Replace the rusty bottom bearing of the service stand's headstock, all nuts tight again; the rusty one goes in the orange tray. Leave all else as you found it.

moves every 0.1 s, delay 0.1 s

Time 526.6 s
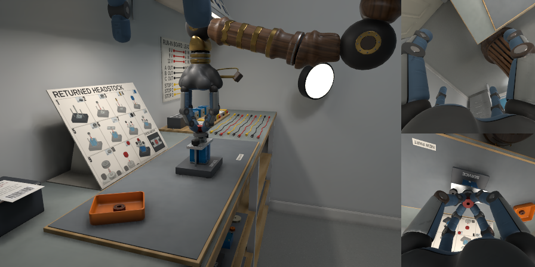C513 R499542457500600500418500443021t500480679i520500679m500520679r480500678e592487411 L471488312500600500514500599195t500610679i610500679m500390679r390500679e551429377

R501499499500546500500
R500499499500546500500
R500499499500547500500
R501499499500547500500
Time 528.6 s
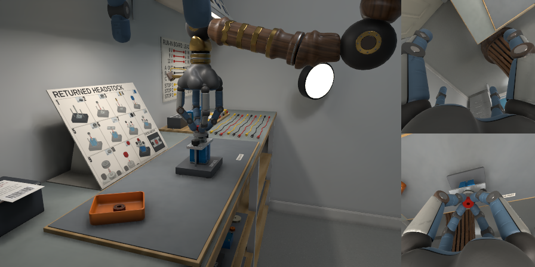C513 R499542457500600500599500516021t500480679i520500679m500521679r480500678e592487411 L471488312500600500514500599195t500610679i610500679m500390679r390500679e551429377

hold
Rt500507497i491501496m500490496r509500496
Rt500506497i492501496m500491496r508500496
Rt500504498i494501497m500494497r505500497
Rt500501499i498500499m500498499r501500499
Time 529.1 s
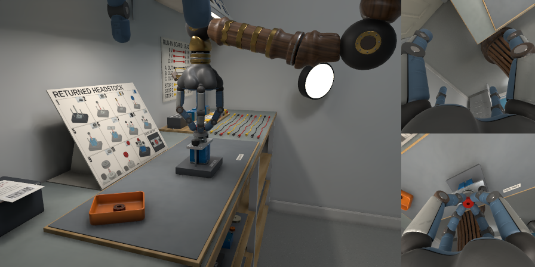C513 R499542457500600500600500504021t500480679i520500679m500521679r479500679e591487411 L471488312500600500514500599195t500610679i610500679m500390679r390500679e551429377

R501499499501498500500t500499500i501500500m500500499r499500500
R501499499500495500500t500499500i501500500m500501500r499500500
R501499499500487501500t500498500i502500500m500502500r499500500
R501499499500472501500t500498500i502500500m500503500r498500500
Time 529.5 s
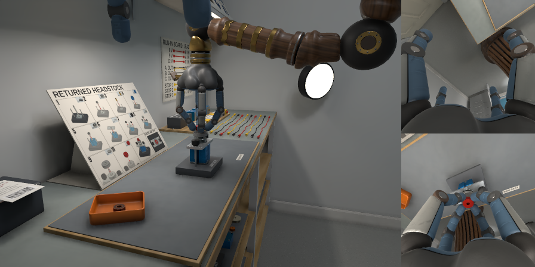C513 R499542457500600500599500510025t500478679i522500679m500522679r478500679e592487411 L471488312500600500514500599195t500610679i610500679m500390679r390500679e551429377

R501499499500459500500t500496500i504500500m500504500r496500500
R501499499500454500500r496500500
R501499498500453500500
R501499498500453500500r499500500
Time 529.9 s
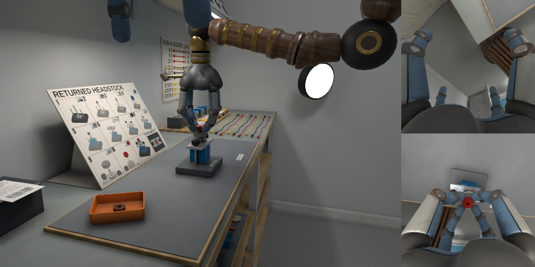C513 R499542457500600500575501566032t500474679i525500679m500526679r474500679e592487411 L471488312500600500514500599195t500610679i610500679m500390679r390500679e551429377

R500499499500453500500
R500499499500454500500
R501499499500454500500
R501499499500453500500
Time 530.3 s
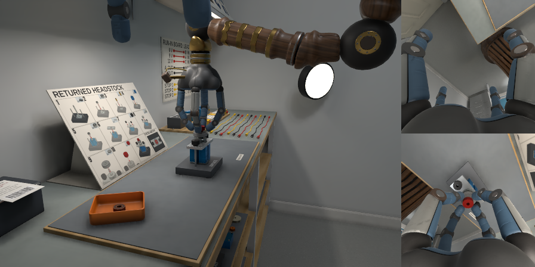C513 R499542457500600499513501599033t500474679i526500679m500526679r473500679e591487411 L471488312500600500514500599195t500610679i610500679m500390679r390500679e551429377

R501499499500453500500
R501499499500454500500
R501499499500454500500
R501499499500453500500
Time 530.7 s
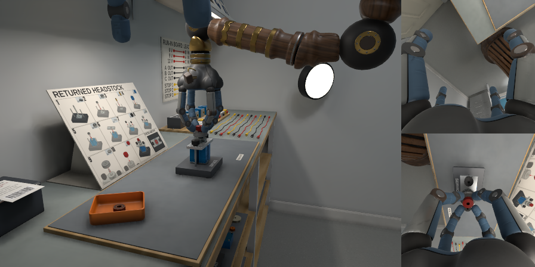C513 R499542457500600499444501583033t500474679i526500679m500526679r473500679e591487411 L471488312500600500514500599195t500610679i610500679m500390679r390500679e551429377

R501499499500453500500
R501499499500454500500
R500498498500454500500
R500498498500453500500
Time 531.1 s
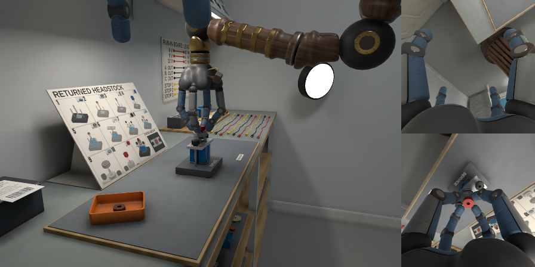C513 R499542457501600499403501525033t500474679i526500679m500526679r473500679e591487411 L471488312500600500514500599195t500610679i610500679m500390679r390500679e551429377

R501499499501453501500
R502499499501454501500
R501499499500454500500
R501499499500453499500
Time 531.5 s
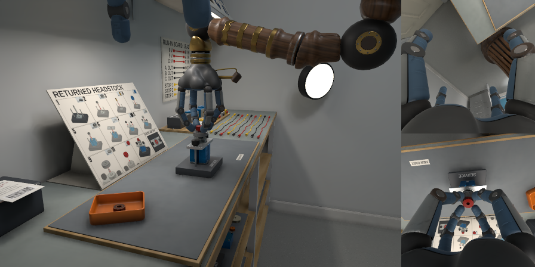C513 R499542457500600500411500455033t500474679i526500679m500526680r473500679e592487411 L471488312500600500514500599195t500610679i610500679m500390679r390500679e551429377

R501499499500453500500
R500499498500454500500
R501499498501454500500
R501499499501453500500
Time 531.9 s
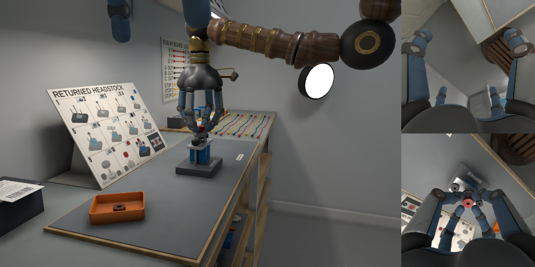C513 R499542457501600500463500407033t500474679i526500679m500526680r473500679e591487411 L471488312500600500514500599195t500610679i610500679m500390679r390500679e551429377

R501499499500453500500
R501499499500454500500
R501499499500454500500
R501499499500462500500
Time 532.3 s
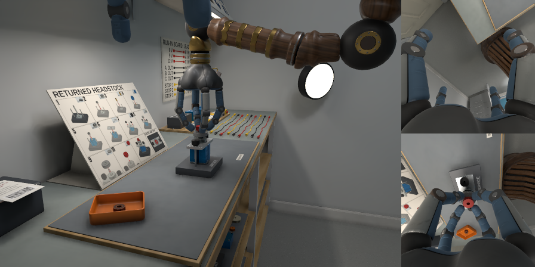C513 R499542457501600500533500406033t500474679i526500679m500526680r473500679e592487411 L471488312500600500514500599195t500610679i610500679m500390679r390500679e551429377

R501499499500481501500
hold
hold
Rt500503499i497500499m500496499r502500500
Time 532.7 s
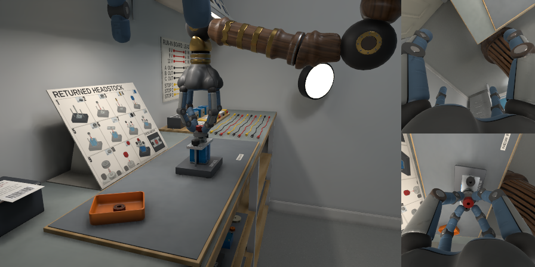C513 R499542457500600500556500417033t500474679i526500679m500526680r473500679e592487411 L471488312500600500514500599195t500610679i610500679m500390679r390500679e551429377

Rt500506499i494500499m500494499r505500500
R501499499500501500500i494500500m500494500
R501499499500502500500t500504500i495500500m500495500r505500500
R501499499500505500500t500499500i501500500m500500499r505500500
R501499499500510500500t500503498i495500497m500494497r504500498
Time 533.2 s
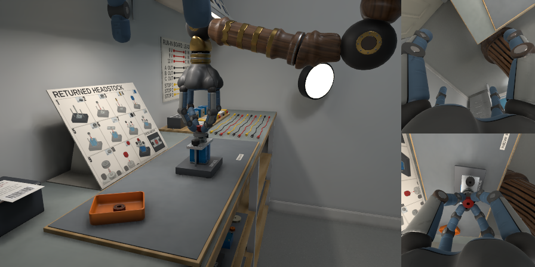C513 R499542457500600500555500417025t500478679i522500679m500523680r477500679e592487411 L471488312500600500514500599195t500610679i610500679m500390679r390500679e551429377

R501500499500525500500t500508496i488501494m500487494r510500494
R501499499500540500500t500509496i485501493m500485493r512500493
R501499499500546500500t500509496i486501493r513500493
R500499498501546500500t500510495i485500492m501484491r514500492
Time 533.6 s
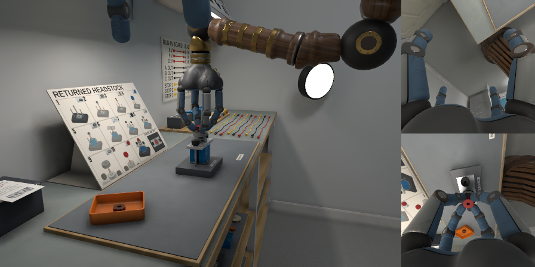C513 R499542457500600500521500402023t500479678i521500679m499521679r479500679e592487411 L471488312500600500514500599195t500610679i610500679m500390679r390500679e551429377

R500499498500546500500t500511494i483500491m501481490r517500491
R500499499500547500500i482500490
R501498499500547500500
R501498499500547500500r516501491
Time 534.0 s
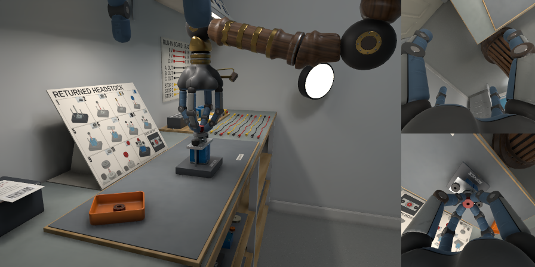C513 R499542457500600500451500413022t500480678i520500679m499521679r479499678e592487411 L471488312500600500514500599195t500610679i610500679m500390679r390500679e551429377

R500499499500547500500
R500498499500546500500
R501498499500546500500
R501499499500547500500
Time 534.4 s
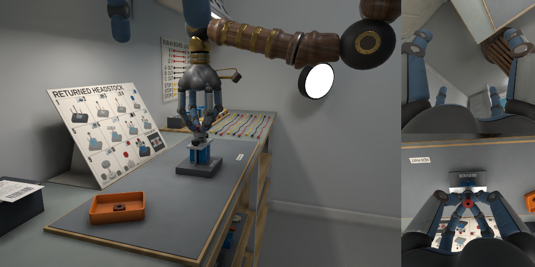C513 R499542457501600500406501467022t500479678i520500679m499521679r479499678e591487411 L471488312500600500514500599195t500610679i610500679m500390679r390500679e551429377

R501498499500547500500
R501498499500546500500
R501499499500546500500i483499491m502482491
R501498499500547501500
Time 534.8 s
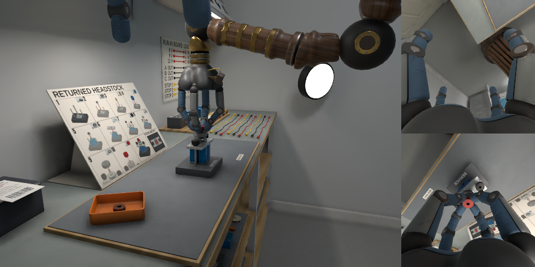C513 R499542457501600499407501537021t500480678i520500678m499521679r479499678e591487411 L471488312500600500514500599195t500610679i610500679m500390679r390500679e551429377

R501498499501547501500
R501499499500547500500
R501499499500547500500
R501499499500546500500
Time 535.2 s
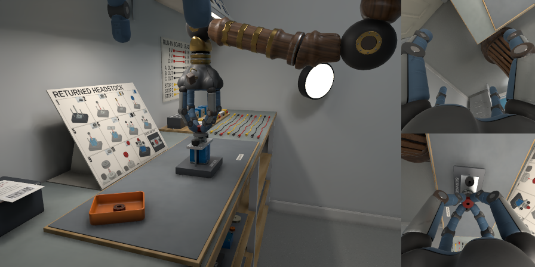C513 R499542457500600499455500589021t500479678i520500679m499520679r479499678e592487411 L471488312500600500514500599195t500610679i610500679m500390679r390500679e551429377

R501499499500546500500
R501499499500547500500
R501499499500547500500
R501499499500546500500
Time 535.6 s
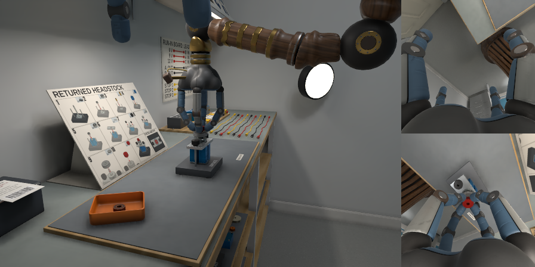C513 R499542457500600500525500597022t500479679i521498679m501521679r479500678e592487411 L471488312500600500514500599195t500610679i610500679m500390679r390500679e551429377

R500499499500547500500t500512493i482504490m497482490r516498491
R501499498500547500500i483507490m495483490r516495491
R501498498501547500500t500511494i484510491m492483490r516492491
R501498499501547500500t500507497i490511495m490489494r510489495
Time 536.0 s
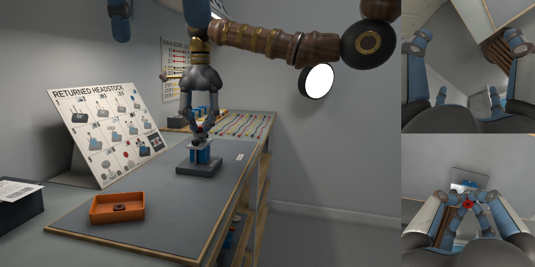C513 R499542457500600500582500557020t500480678i519493678m506520678r480506678e592487411 L471488312500600500514500599195t500610679i610500679m500390679r390500679e551429377

R501498499500541501500t500509496i488512494m488487493r512488494
R501498499500523501500t500511495i486512493m487485492r513488493
R501499498500507500500t501512493i486512492m486485491r515486491
Rt501512493i487513492m485485491r516484490
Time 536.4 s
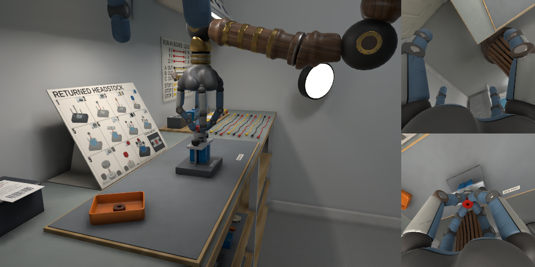C513 R499542457499600500600501506020t500480678i518495678m506519678r480506678e592487411 L471488312500600500514500599195t500610679i610500679m500390679r390500679e551429377

Ri487514493r517484491
R501499498t501512494
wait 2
R501499498
Rt501509495i490505495m494488494r514493493
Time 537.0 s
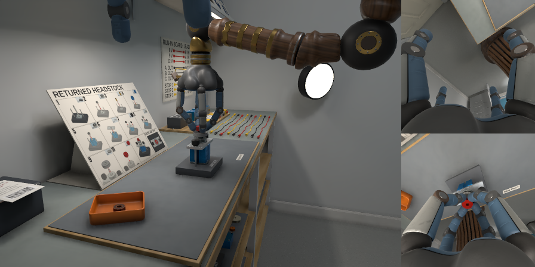C513 R499542457500600500600500505019t500480678i517495677m505519678r479507678e592487411 L471488312500600500514500599195t500610679i610500679m500390679r390500679e551429377

Rt500503498i497504498m496496498r505496498
Rt500499500i501500500m500501500r500499500
Rt500499500i501501500m499501500r499499500
Rt500498500i502501500m499502500r498499500
Rt500498500i502501500m499502500r497499500
Rt500494500i507502500m498506500r494498500
Rt500489500i515504500m495513500r489496500
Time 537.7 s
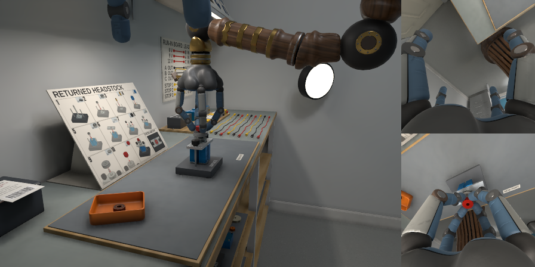C513 R499542457500600500600500504025t500477679i520494678m506522678r476507678e592487411 L471488312500600500514500599195t500610679i610500679m500390679r390500679e551429377

Rt500490500i513504501r491495501
Ri509503501m497508501r494496501
Ri503502501m498503501r497497501
hold
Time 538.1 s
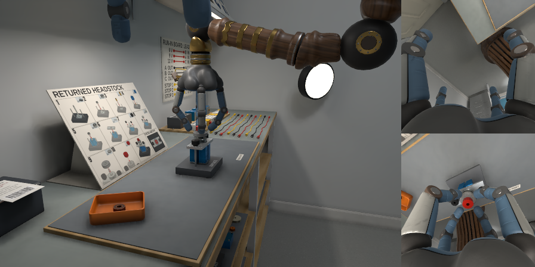C513 R499542457500600500600500504048t500466679i534499678m501533678r467502679e592487411 L471488312500600500514500599195t500610679i610500679m500390679r390500679e551429377

Rr499499500
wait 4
Re495499497
hold
hold
